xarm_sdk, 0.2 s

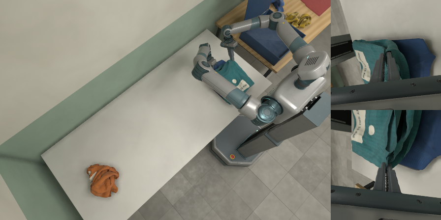R 532 -189 943, -54 0 -84, 84 0 -54, 3. L 532 49 943, -54 -1 -84, 84 0 -54, 8. Base. Camera 158 892 2425, 26 -23 -94, -67 -74 -1
right.set_servo_cartesian([532.2, -189.0, 942.5, -147.2, -0.2, 90.2])
right.set_gripper_position(23)
left.set_servo_cartesian([532.4, 48.7, 942.6, -147.4, 0.1, 90.4])
left.set_gripper_position(53)
base.move(0.0, 0.0, 0.0)

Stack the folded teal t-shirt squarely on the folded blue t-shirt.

right.set_servo_cartesian([552.8, -189.5, 920.2, -145.3, -0.1, 90.2])
right.set_gripper_position(0)
left.set_servo_cartesian([552.7, 48.1, 920.4, -145.3, 0.3, 90.3])
left.set_gripper_position(29)
base.move(0.0, 0.2, 0.0)
